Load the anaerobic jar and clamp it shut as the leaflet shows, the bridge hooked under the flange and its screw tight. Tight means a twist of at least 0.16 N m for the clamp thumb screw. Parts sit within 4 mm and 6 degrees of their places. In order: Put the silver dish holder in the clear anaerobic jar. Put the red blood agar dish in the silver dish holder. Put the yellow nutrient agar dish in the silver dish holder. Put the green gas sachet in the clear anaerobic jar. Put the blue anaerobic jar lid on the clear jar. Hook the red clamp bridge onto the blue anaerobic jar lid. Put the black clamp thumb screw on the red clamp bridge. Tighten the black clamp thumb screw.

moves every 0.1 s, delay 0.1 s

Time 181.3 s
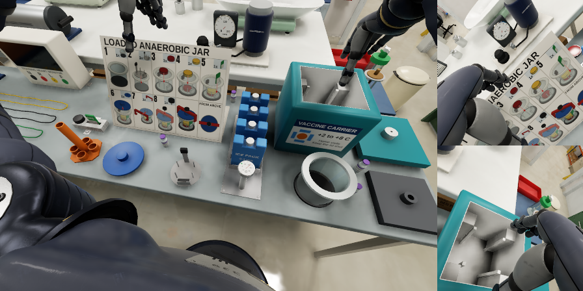C555 R574563351500600500542500591096t515488623i521606624m504606625r487607622l472604602e609555274 L460549359500600500459500409096t515512623i521394624m504394625r487393622l472396602e388546313

hold
R500498500 L500498500
R500492500e500492500 L500492500e500492500
R500484500e500484500 L500484500e500483500
R500477499e500477500 L500477499e500477500
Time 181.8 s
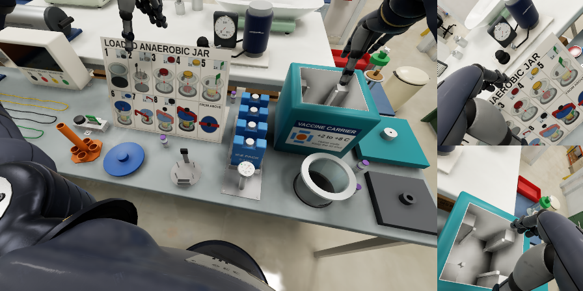C555 R574563351500600500542500591096t515488623i521606624m504606625r487607622l472604602e609554274 L460548359500600500459500409096t515512623i521394624m504394625r487393622l472396602e388546313

R500473499e500475501 L500472499e501475502
R500473499e500475501 L500473499e502477503
R500476500e500477501 L500477500e501479502
R500480500e500480500 L500480500e500479500
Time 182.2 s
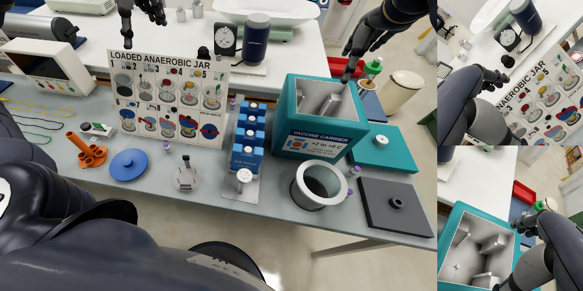C555 R574561351500600500542500591096t515488623i521606624m504606625r487607622l472604602e609555275 L460547359500600500459500409096t515512623i521394624m504394625r487393622l472396602e389547314

R500479500e500479500 L500479500e500478500
R500478500e500478500 L500478500e500477500
R500478500e500478500 L500478500e499477499
R500484500e501481499 L500483500e497478497
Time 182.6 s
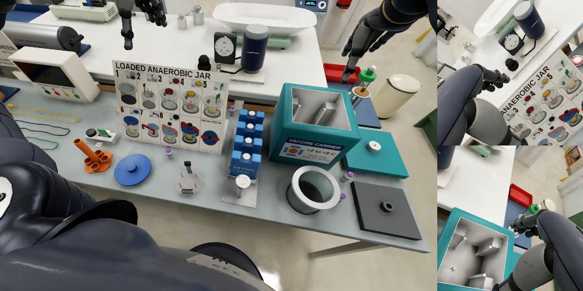C555 R574562351500600500542500591096t515488623i521606624m504606625r487607622l472604602e608555275 L460548359500600500459500409096t515512623i521394624m504394625r487393622l472396602e389548314

R500491500e501489498 L500491499e498486496
hold
hold
L501499501
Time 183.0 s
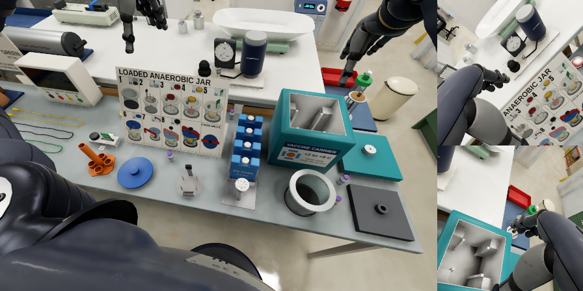C555 R574563351500600500542500591096t515488623i521606624m504606625r487607622l472604602e609555274 L460549359500600500459500409096t515512623i521394624m504394625r487393622l472396602e388546313

hold
hold
R500500499m500498500
Ri498500500m500481499r500489501l500498501
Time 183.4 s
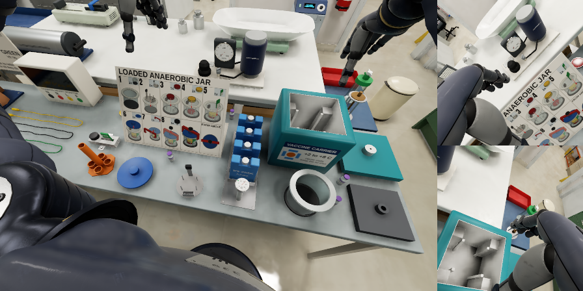C555 R574563351500600500542500591096t515488623i521606624m504606625r487607622l472604602e609555274 L460549359500600500459500409096t515512623i521394624m504394625r487393622l472396602e388546313

Ri496500500m500456485r500458494l502476507
Ri495500500m502446462r502437467l506446496
Rm502461457r503451448l507440468
Ri498500500m502484471r502479458l505464455
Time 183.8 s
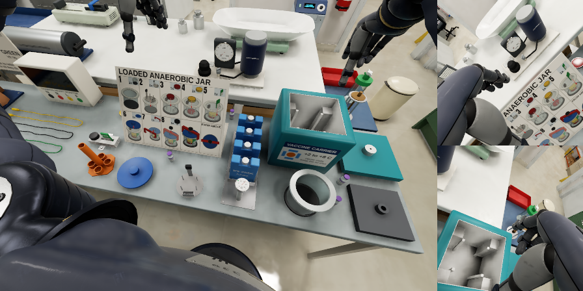C555 R574563351500600500542500591079t515488623i517606624m504560608r488560612l474575609e609555274 L460549359500600500459500409096t515512623i521394624m504394625r487393622l472396602e388546313

Rl501490466
Rm500499494l500501485
Rt500501500i500499500m500500495r500501495
R496503499500497500500t500509501i500491501l501501497
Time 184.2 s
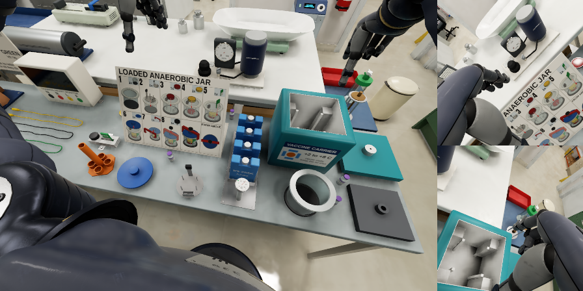C555 R574563351500600500542500591071t515488623i515605624m506543577r490539570l478539562e609555274 L460549359500600500459500409096t515512623i521394624m504394625r487393622l472396602e388546313

R488508497500493500500t500514501i500488501
R478514494500488500500t500515501i500485501l500500499
R471520493500484500500t500513500i500486500
R467523492500482499500t500513500i500487500
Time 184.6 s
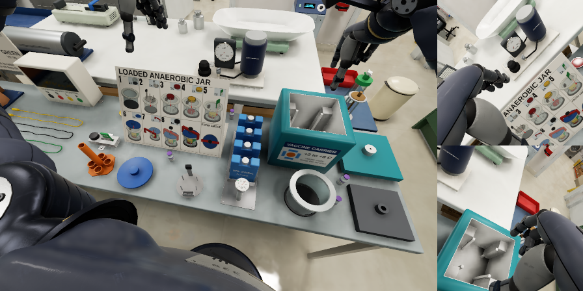C555 R568568349500600500529500596048t515503624i515589625m506544574r490540566l479539560e609557274 L460549359500600500459500409096t515512623i521394624m504394625r487393622l472396602e388546313

R466523492499481496500t500513500i500488500
R466522492499481495500t500505500i500496500
R466522492500481495500t501514498i501487498m500500498r500500498l501500498
R466522492500482494500t500502500i500497500m501500500r500500501l501500500
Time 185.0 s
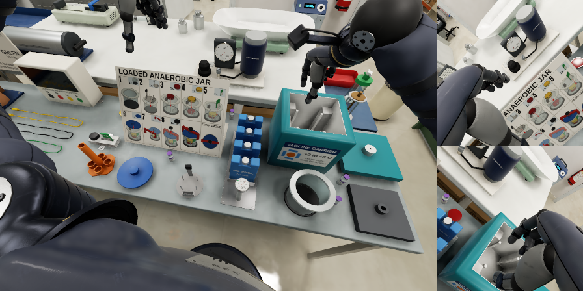C555 R553578346506600500502500600029t515516624i515577625m506544574r490540566l478539559e607564275 L460549359500600500459500409096t515512623i521394624m504394625r487393622l472396602e388546313

R467522491500482494500t500498500i499500500m500500501r500500501
R467521491501481494500t500507499i500492499m500500499r500500499l500501500
R467522491502481495500t499500500i500501500m499500500r500501500l500500501
R466523491502482495500r500500501e491507505
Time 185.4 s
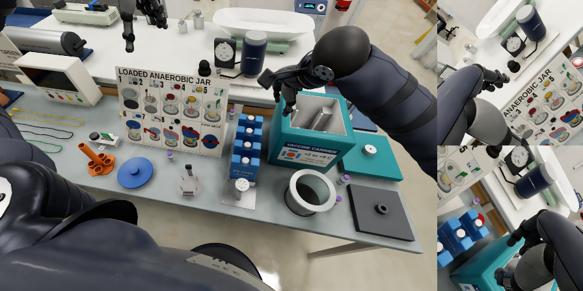C555 R539587342515599504474500597018t515523624i516569624m506544573r490540565l479539559e603568277 L460549359500600500459500409096t515512623i521394624m504394625r487393622l472396602e388546313

R467522491502482495500t500496501m500500501r500500501l500500501
R467522492502482495500
R467522491503481495500
R467523491504481495500
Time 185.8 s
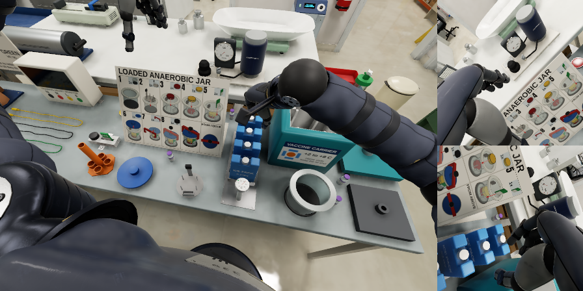C555 R527595340520597511453500588024t515519624i516574625m506544574r490540566l479539560e598571279 L460549359500600500459500409096t515512623i521394624m504394625r487393622l472396602e388546313

R468522491504482495500
R468522491504482496500
R468522490504482496500
R468523490504482496500
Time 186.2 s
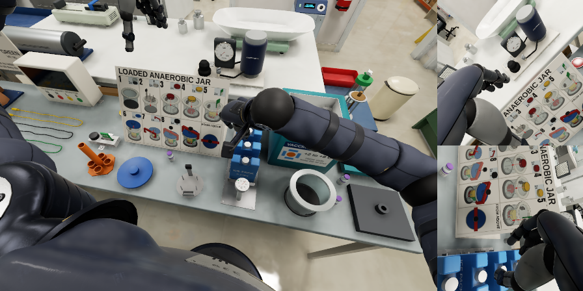C555 R511606336523594524428500569024t515519624i516574625m506544574r490540566l479539560e593575281 L460549359500600500459500409096t515512623i521394624m504394625r487393622l472396602e388546313

R468523491505481497500
R468522491505481498500
R469522491505482498500
R469522490506482498500
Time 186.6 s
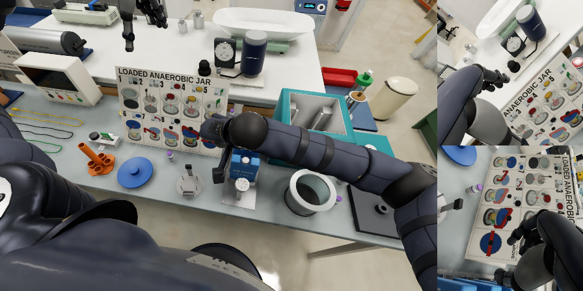C555 R497615332519591536412500547024t515519624i516574625m506544574r490540566l479539560e587580282 L460549359500600500459500409096t515512623i521394624m504394625r487393622l472396602e388546313

R469522490506482498500
R468523491504481499500
R468523491503481500500
R470522492501482500500e483513499
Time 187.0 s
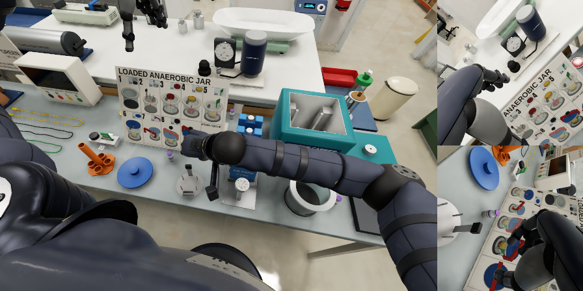C555 R485624329512588546403500525024t515519624i516574625m506544574r490540566l479539560e580584284 L460549359500600500459500409096t515512623i521394624m504394625r487393622l472396602e388546314

R472520493500483500500e482516497
R481513495500488501500e487513497
R492505497
hold
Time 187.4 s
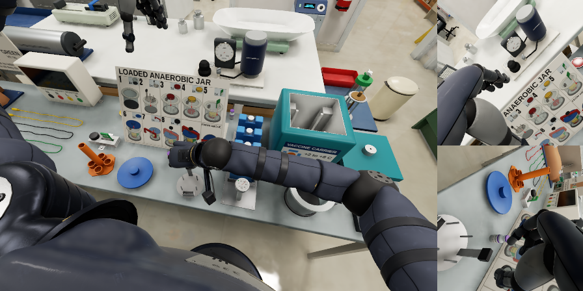C555 R473632326501587549400500501024t515519624i516574625m506544574r490540566l479539560e574589283 L460549359500600500459500409096t515512623i521394624m504394625r487393622l472396602e388546313

R501500500500500500500
hold
hold
R500505501
R501513502
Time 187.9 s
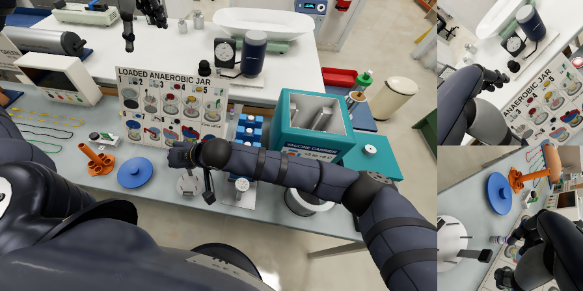C555 R473633326500587549400500501024t515519624i516574625m506544574r490540566l479539560e573589283 L460549359500600500459500409096t515512623i521394624m504394625r487393622l472396602e388546313

R501517502e498512493
R501518502e496518489
R500516501e496518489
R500514500
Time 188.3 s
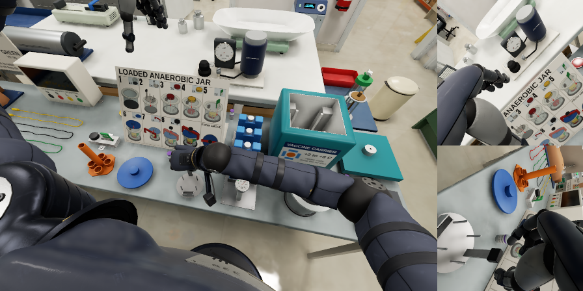C555 R473639327500588548400500501024t515519624i516574625m506544574r490540566l479539560e572594280 L460549359500600500458500409096t515512623i521394624m504394625r487393622l472396602e388546313

R500509499
hold
hold
R500500500t500502500
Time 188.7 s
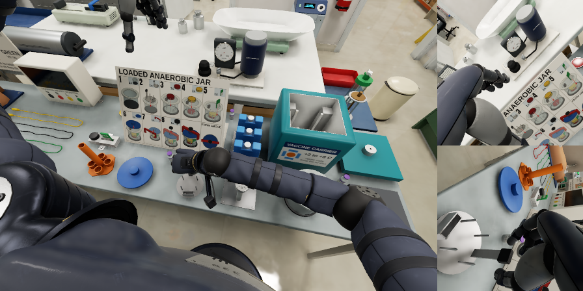C555 R473643327500587548400500501024t515519624i516574625m506544574r490540566l479539560e572597278 L460549359500600500459500409096t515512623i521394624m504394625r487393622l472396602e388546313

Rt500507500i500497501
Rt500506500
Rt500505500i500496500
Rt500504500i500494500
Rt500504500i500494500
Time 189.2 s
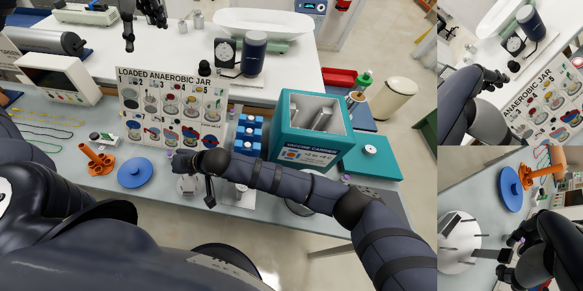C555 R473643327500587548400500501016t515526624i516571626m506544574r490540566l479539560e572597278 L460549359500600500459500409096t515512623i521394624m504394625r487393622l472396602e388546313

Rt500504500i500494500
Rt500504500i500494500
Rt500504500i500493500
Rt500506498i500492498r500500499l500500499
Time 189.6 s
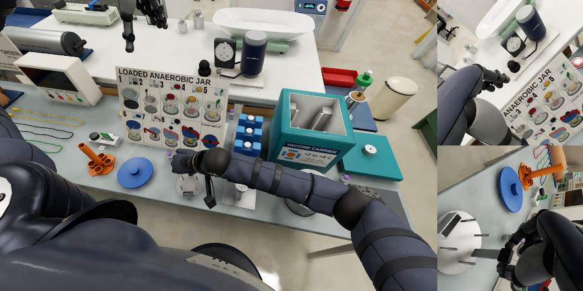C555 R473643327500587548400500501009t515530625i516565626m506544574r490540566l479539560e571597278 L460549359500600500459500409096t515512623i521394624m504394625r487393622l472396602e388546313

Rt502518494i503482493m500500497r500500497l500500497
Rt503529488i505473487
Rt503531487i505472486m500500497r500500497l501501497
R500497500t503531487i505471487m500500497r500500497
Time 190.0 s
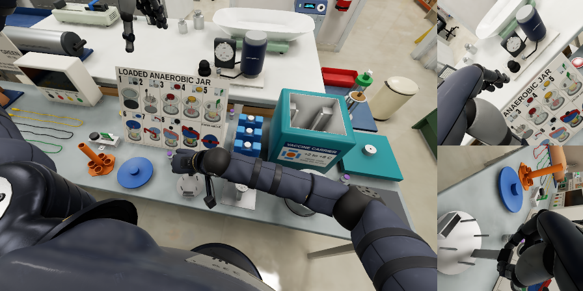C555 R473643327500587548400500501007t516531624i516562625m506544572r490540564l478539558e571597278 L460549359500600500459500409096t515512623i521394624m504394625r487393622l472396602e388546313

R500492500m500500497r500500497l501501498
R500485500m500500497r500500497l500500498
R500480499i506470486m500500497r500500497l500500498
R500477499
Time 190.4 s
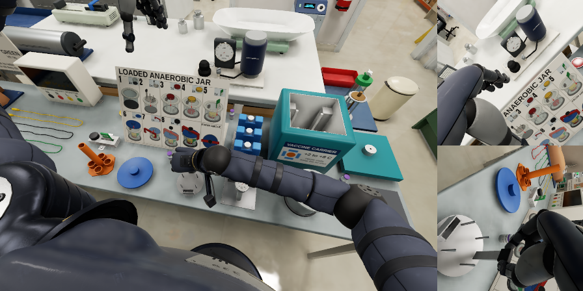C555 R473640327500587549400500501006t515532624i515562625m506544568r490540561l479541555e572596279 L460549359500600500459500409096t515512623i521394624m504394625r487393622l472396602e388546313

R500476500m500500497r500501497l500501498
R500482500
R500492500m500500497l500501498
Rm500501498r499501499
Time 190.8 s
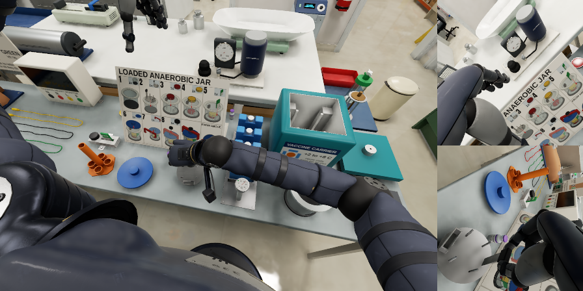C555 R473632327500587549400500501006t515532624i515562625m506544565r490541558l478541553e572592281 L460549359500600500459500409096t515512623i521394624m504394625r487393622l472396602e388546313

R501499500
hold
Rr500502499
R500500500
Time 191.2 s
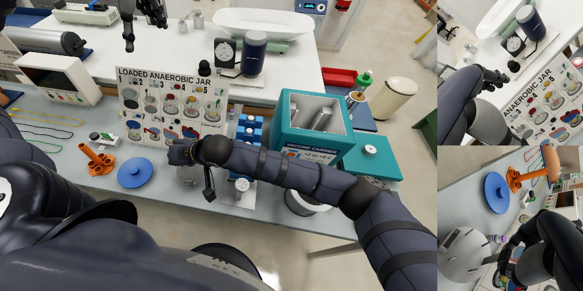C555 R473631327500587548400500501007t515532624i515562625m506545563r490542556l478542551e573592281 L460549359500600500459500409096t515512623i521394624m504394625r487393622l472396602e388546313

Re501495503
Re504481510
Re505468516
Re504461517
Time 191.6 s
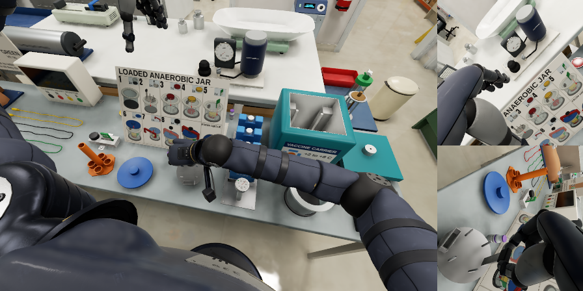C555 R473631327500587549400500501007t515532624i515562625m506545563r490543556l478542551e573589283 L460549359500600500459500409096t515512623i521394624m504394625r487393622l472396602e388546313

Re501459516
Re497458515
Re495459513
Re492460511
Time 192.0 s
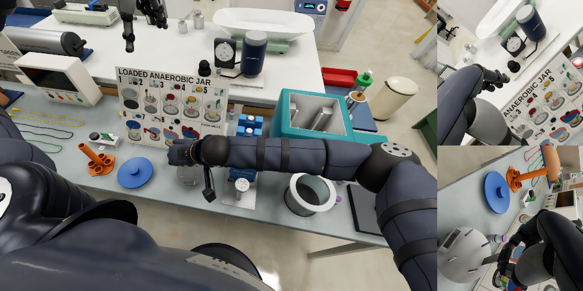C555 R473631327501587549400500501007t515532624i515562625m506545563r490543556l478542551e574572290 L460549359500600500459500409096t515512623i521394624m504394625r487393622l472396602e388546313

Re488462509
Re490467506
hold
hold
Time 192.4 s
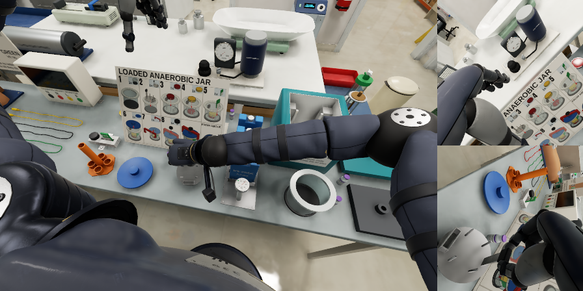C555 R473631327500587549400500501007t515532624i515562625m506545563r490543556l478542551e570556294 L460549359500600500458500409096t515512623i521394624m504394625r487393622l472396602e388546313

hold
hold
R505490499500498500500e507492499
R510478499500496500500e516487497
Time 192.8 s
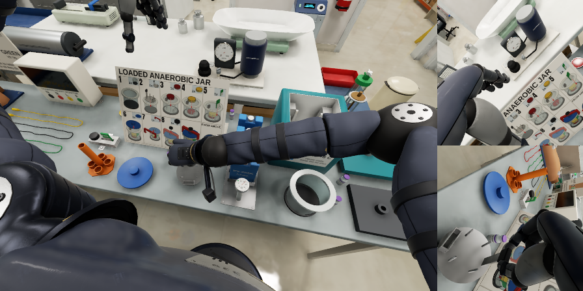C555 R473631327500587549400500501007t515532624i515562625m506545563r490543556l478542551e569555294 L460549359500600500459500409096t515512623i521394624m504394625r487393622l472396602e388546313

R516465498500493500500e524481495
R520457498499491500500e527476491
R522453498499490500500e525464490
R523453498499490500500e525460487
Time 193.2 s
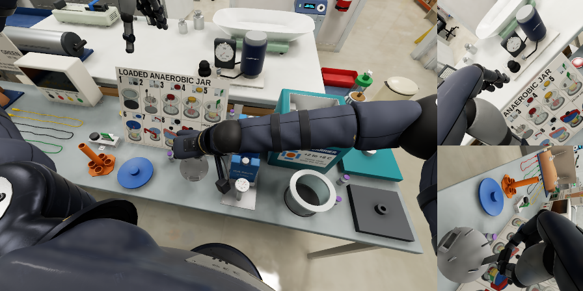C555 R479618327496588548400500491007t515532624i515562625m506545563r490543556l478542551e579548292 L460549359500600500459500409096t515512623i521394624m504394625r487393622l472396602e388546313

R526455498498489499500e526469485
R530458497497488499500
R536463496496486499500
R542470495495485499500
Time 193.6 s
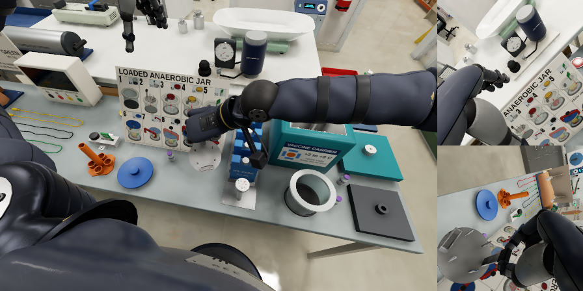C555 R489601326490588546402501478007t515532624i515562625m506545563r490543556l478542551e591536286 L460549359500600500459500409096t515512623i521394624m504394625r487393622l472396602e388546313

R546480495494483499500
R547489494494482498500e525517484
R546497494495482497500e518513487
R544502495495483497500e513511490
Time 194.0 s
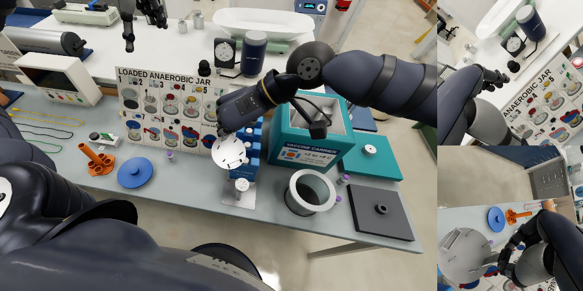C555 R506589324481591537410499456007t515532624i515562625m506545563r490543556l478542551e604543278 L460549359500600500459500409096t515512623i521394624m504394625r487393622l472396602e388546313

R543507494495483496500e511510491
R542509494495482496500e508508493
R541512493495482496500e506509495
R539514493496483495500e504508497
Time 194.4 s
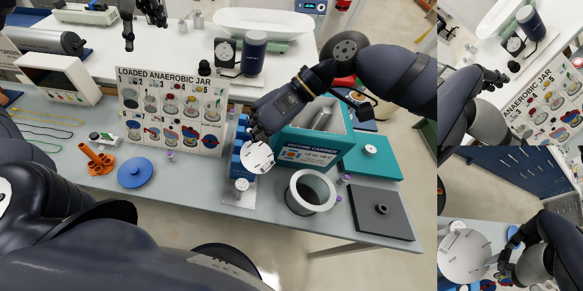C555 R526590320477594525426500432007t515532624i515562625m506545563r490543556l478542551e609547274 L460548359500600500459500409096t515512623i521394624m504394625r487393622l472396602e388546314

R539515492496483495500t502530487e505505496
R539517491496482495500e503504497
R539517490496482495500e504501496
R539517488497483494500e505498494
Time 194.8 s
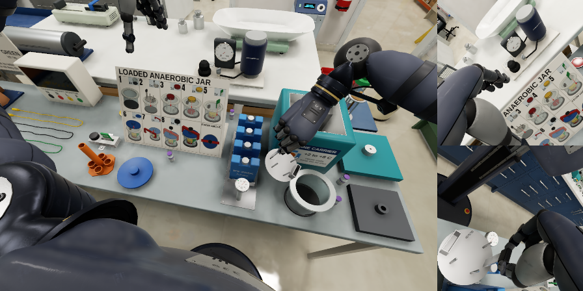C555 R543597317477596514446500416007t514532624i515562625m506545563r490543556l478542551e612550272 L460549359500600500459500409096t515512623i521394624m504394625r487393622l472396602e388546313

R539516485498483495500e508498492
R539515483499482496500e509500491
R536514482499484497500e510503488
R530513484499486498500e509504489
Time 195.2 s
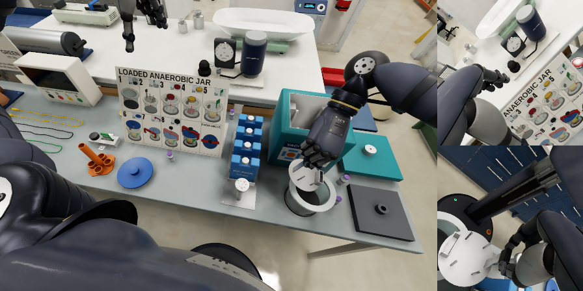C555 R560604310480598506469500405006t514532624i515562625m506545563r490543556l478542551e615550268 L460549359500600500459500409096t515512623i521394624m504394625r487393622l472396602e388546313

R518508491
R506503497
hold
R499499500500499500500
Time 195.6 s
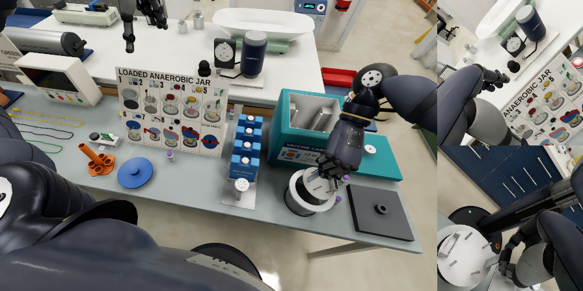C555 R568608306481598503481500402006t514532624i515562625m506545563r490543556l478542551e618551264 L460549359500600500459500409096t515512623i521394624m504394625r487393622l472396602e388546313

hold
hold
R500505500499502500500
R499509500498504500500
